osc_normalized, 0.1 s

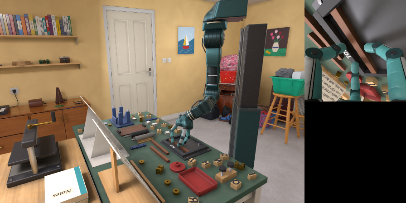R 251 235 37, 29 28 -91, -93 30 -20, 44, tips 0 -30 153, 25 15 153, -28 16 153. Base. Camera 136 1169 526, 25 -93 -26, -97 -26 -3

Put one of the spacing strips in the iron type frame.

[0.021, 0.018, 0.005, 0.016, -0.009, 0.013, 0.42, 0.000, 0.000, 0.000, 0.000, 0.000, 0.000, 0.000, 0.000, 0.000, 0.000, 0.000, 0.000]
